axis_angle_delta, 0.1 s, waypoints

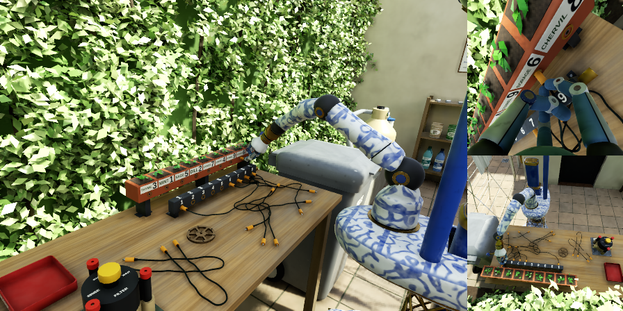R 775 -146 109, 65 5 -76, -76 -7 -65, 14, tips 0 29 102, 6 4 143, -9 3 144. Base. Camera -19 1038 602, 56 -76 -32, -79 -61 4

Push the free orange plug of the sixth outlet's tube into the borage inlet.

position: -0.1 0.0 0.0; rotation: -0.12 0.47 -0.87 0.6; gripper: 2.7; thumb: 0.0 -0.1 -0.1; index: 1.3 0.7 0.1; middle: -1.1 0.7 -0.1
base: 0.0 0.0 0.0
